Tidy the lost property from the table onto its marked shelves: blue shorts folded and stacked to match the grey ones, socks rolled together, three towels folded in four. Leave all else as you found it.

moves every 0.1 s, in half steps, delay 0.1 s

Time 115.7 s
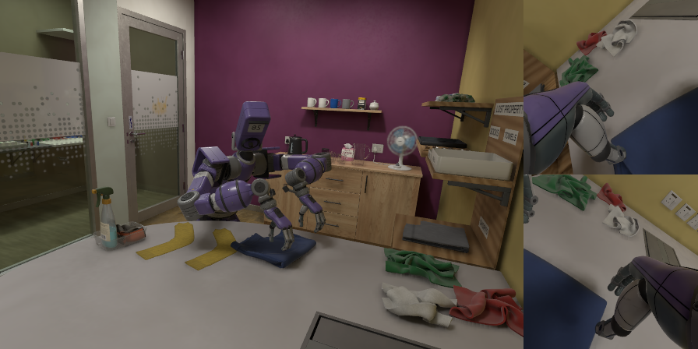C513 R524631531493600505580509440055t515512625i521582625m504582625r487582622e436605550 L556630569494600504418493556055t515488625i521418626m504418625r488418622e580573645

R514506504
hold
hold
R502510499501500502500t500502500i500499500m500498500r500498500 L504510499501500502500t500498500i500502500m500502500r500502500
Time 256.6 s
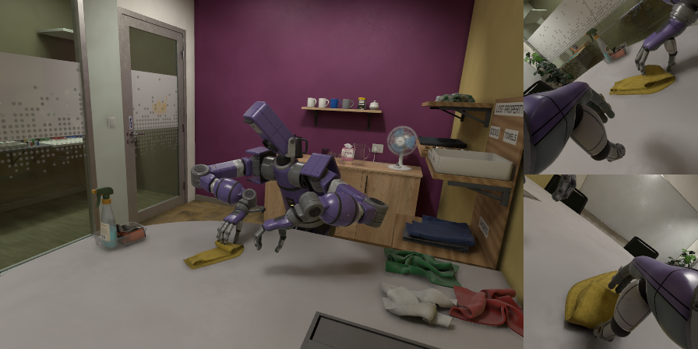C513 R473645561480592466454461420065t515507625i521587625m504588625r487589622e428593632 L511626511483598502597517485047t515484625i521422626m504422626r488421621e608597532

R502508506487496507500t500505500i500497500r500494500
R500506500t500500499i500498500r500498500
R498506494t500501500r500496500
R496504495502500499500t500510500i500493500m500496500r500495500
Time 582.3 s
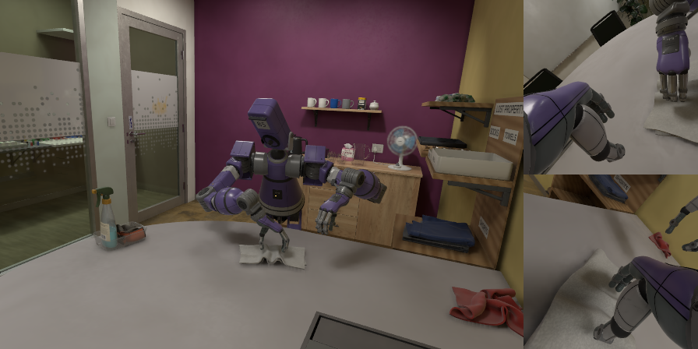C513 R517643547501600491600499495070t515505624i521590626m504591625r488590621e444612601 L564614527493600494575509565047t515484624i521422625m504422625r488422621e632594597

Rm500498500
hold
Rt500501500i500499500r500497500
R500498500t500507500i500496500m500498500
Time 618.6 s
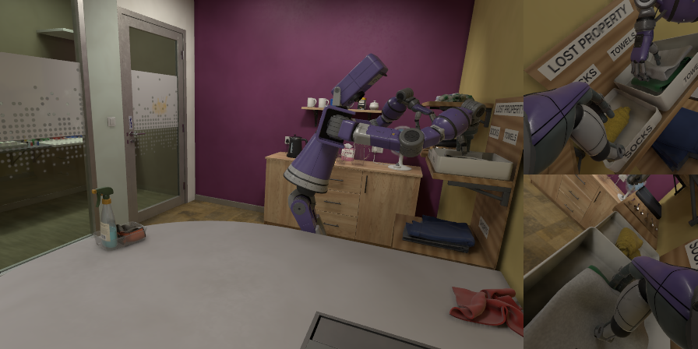C513 R728550600507599485539511591062t515511624i521587626m504588625r487587622e655535575 L719526670513598487430518569047t515484624i521422625m504422625r488422621e679534746

R499502496496500501500t500497500i500499500m500498500r500499500
R499502496496500501500t500503500m500499500r500495500
R499502496496500501500t500508500i500496500m500498500
R497502497496500501500t500501500m500497500r500499500
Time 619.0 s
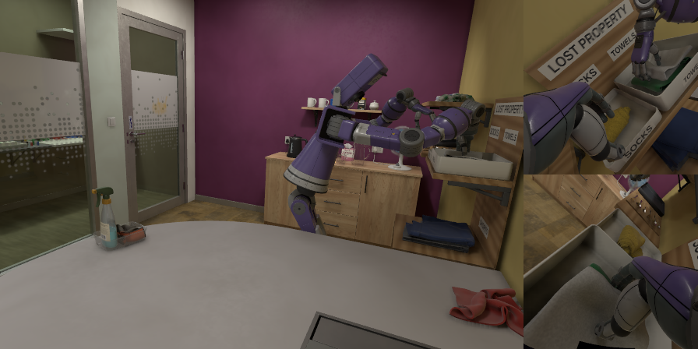C513 R727551599506598482539514591059t515511624i521586626m504586625r487584622e655535575 L719526670513598487430518569047t515484624i521422625m504422625r488422621e679534746

R497502497497500503500t500507500i500495500m500496500r500497500
R499502496497500503500t501516497i500490499m500493499r500496500
R499500496496500501500t502524495i500486498m500492499r500495500
R499502496496500501500t501519496i500488498m500491499r500494500
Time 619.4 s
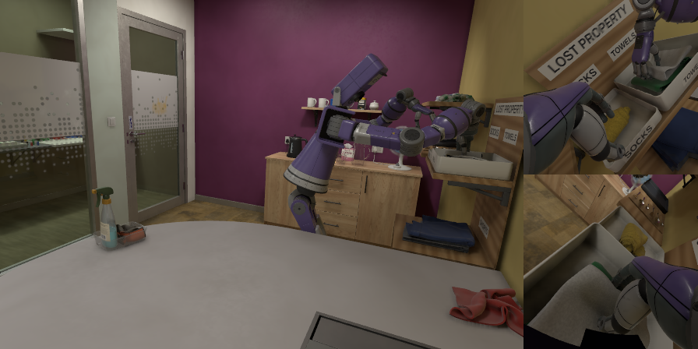C513 R727551598504598480539517591039t516524623i521577625m504580625r487580622e656534575 L719526670513598487430518569047t515484624i521422625m504422625r488422621e679534746

R499502496496500501500t500508498i500494499r500494500
R499500496t499497501i500500501m500498500r500497500
R499500496t499489503i500503501m500500501
R499500496498500501500t499484503i500505501m500502501r500501500
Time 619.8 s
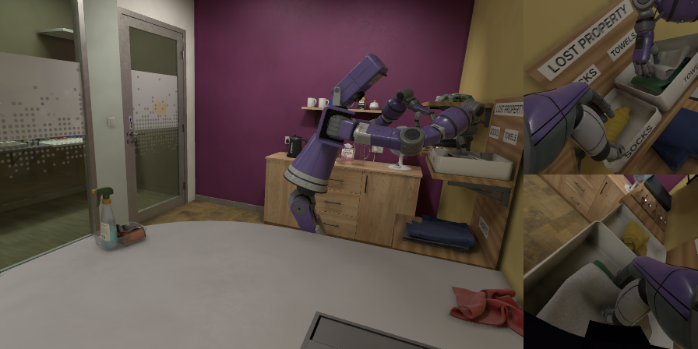C513 R727551597504597478539519590023t516533621i521571625m504574624r487574622e656534575 L719526670513598487430518569047t515484624i521422625m504422625r488422621e679534746

R498500494t499489503i500502501m500499501r500499500
R498500494498500501500t500494501
R499500496t500501500i500498500m500498500r500497500
R499500496498500501500t500506499i500497499r500494500
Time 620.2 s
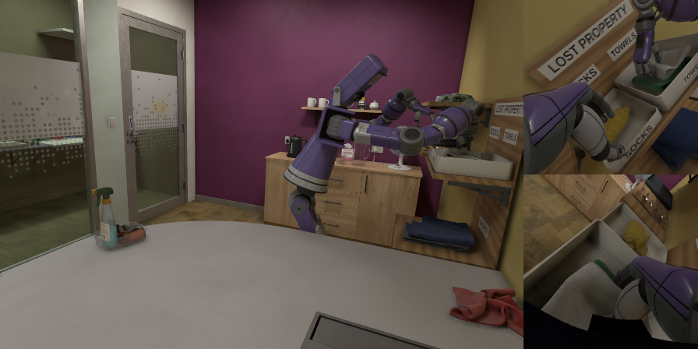C513 R726551596503597477539520590038t515521624i521573626m504573625r487574622e655534575 L719526670513598487430518569047t515484624i521422625m504422625r488422621e679534746

R499498496t501514497i500493498m500497499
R498500494498500501500t502523494i499488497m500494498
R498500494t503530489i499483496m500491497
R499500496498500501500t503527488i499484495m501491497r500498500
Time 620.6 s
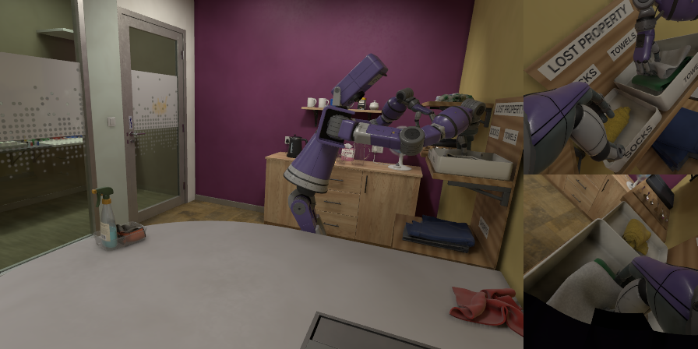C513 R726551595503597475539522590015t516537621i521565623m504569624r487568622e655533574 L719526670513598487430518569047t515484624i521422625m504422625r488422621e679534746

R497500497t503522490i500485496m501492498r500497500
R497500497t502520491r500496500
R498498494t503522490i500484495m500493499r500496500
R498498494502500499500i499483495m500492499r500496500
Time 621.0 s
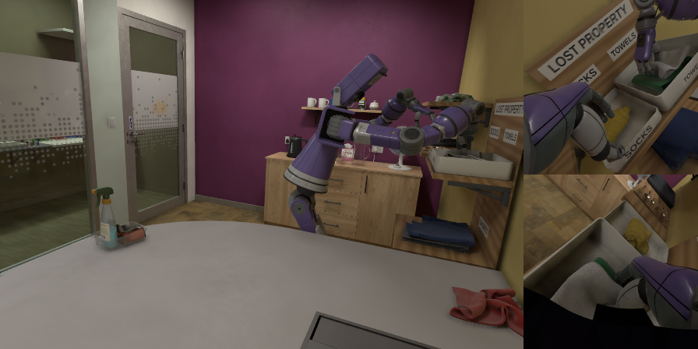C513 R725551595503597475539522590008t517540621i521564624m505565623r487565622e655533574 L719526670513598487430518569047t515484624i521422625m504422625r488422621e679534746

R498498494t502524488i499482494m500491498
R498498494i499481494r500497500
Rt503527487i500480493m500491497r500497500
R499498496502500499500t503529485i499479492m500490496
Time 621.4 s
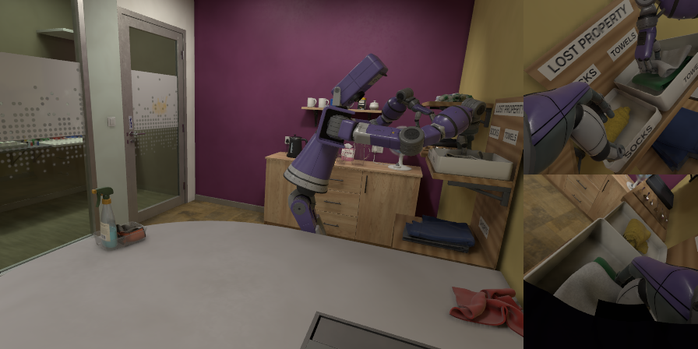C513 R725550594503597476539521590007t516540621i521563625m504563624r487562622e655533573 L719526670513598487430518569047t515484624i521422625m504422625r488422621e679534746

R498498494i499478491r500497499
R498498494502500499500t503530484m501489496
R498498494
R498498494i500477491
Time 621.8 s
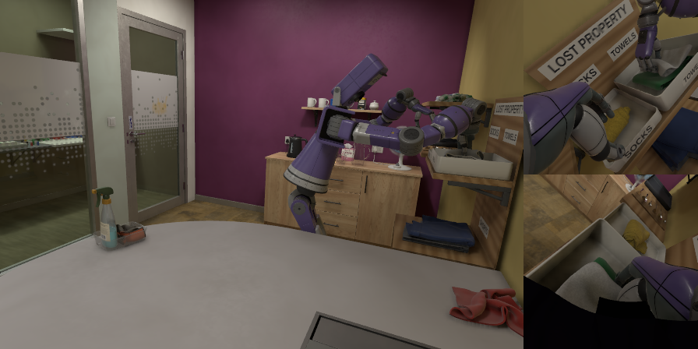C513 R725550593504597477539520590007t516541622i520563625m504562624r487560622e654533573 L719526670513598487430518569047t515484624i521422625m504422625r488422621e679534746

R499498496502500499500
R499498498r500498500
R499498498502500499500
R500498500502500499500t502531483
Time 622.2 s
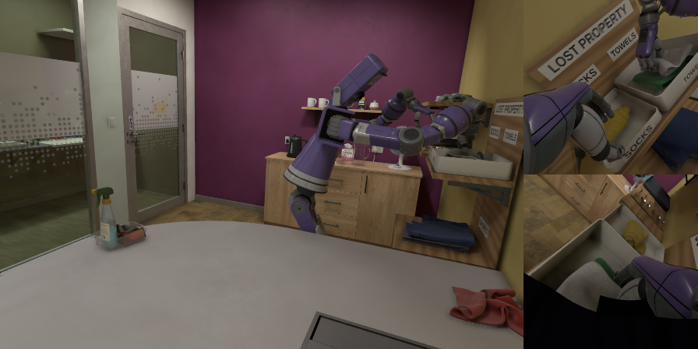C513 R724549592504597478539519590007t518541622i523563625m505562625r487559622e654533572 L719526670513598487430518569047t515484624i521422625m504422625r488422621e679534746

R500500500502500499500i496477491m500489495
R500500500
Rr501498500
Ri501475491
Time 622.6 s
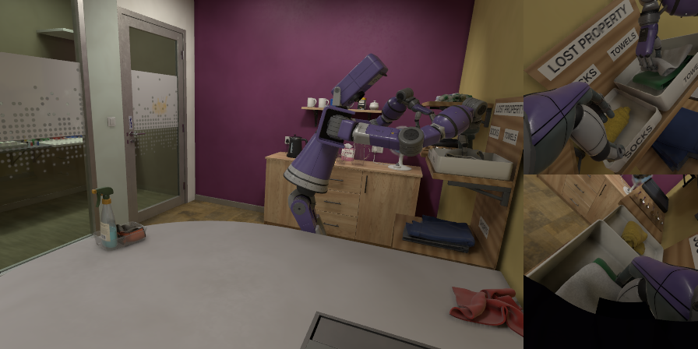C513 R724549592504598479539517590006t516541622i518564625m504562625r487559622e653534572 L719526670513598487430518569047t515484624i521422625m504422625r488422621e679534746

hold
Rm501489496
R499494496504500499500t505532482i502475490r500498499
R497484492509500497500m501489495
R496478489511500496500m500489495
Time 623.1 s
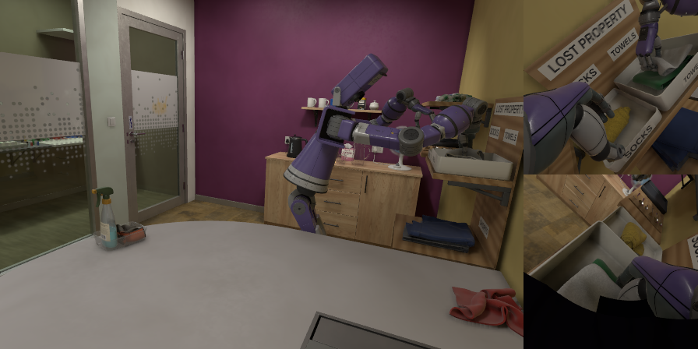C513 R724548592505598481539515591006t515540622i515562625m504561625r488557622e653533572 L719526670513598487430518569047t515484624i521422625m504422625r488422621e679534746

R497476491511500494500
R497476491511500494500
R497476491511500496500
R495478485513500495500e490492484
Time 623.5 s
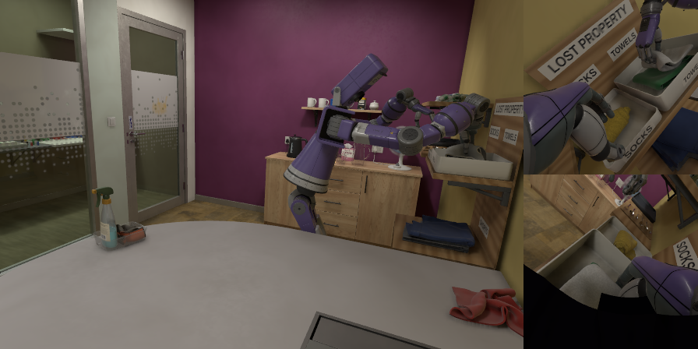C513 R723543590509599489539506592006t515541622i516563625m503561625r487557622e652533570 L719526670513598487430518569047t515484624i521422625m504422625r488422621e679534746

R493476479513502493500
R489476474513502495500
R489476474515500495500
R489478474515500495500
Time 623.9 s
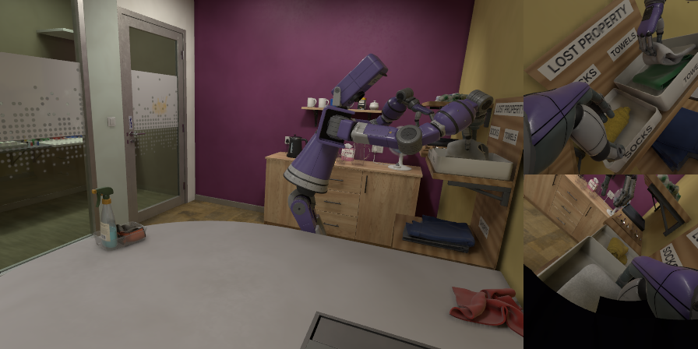C513 R722538586513599499539496592006t515541622i516563625m503561625r487557622e650531566 L718526670513598487430518569047t515484624i521422625m504422625r488422621e679534746

R489478474514500493500
R488482472513500493500
R487488469511500496500
R486492467511500496500
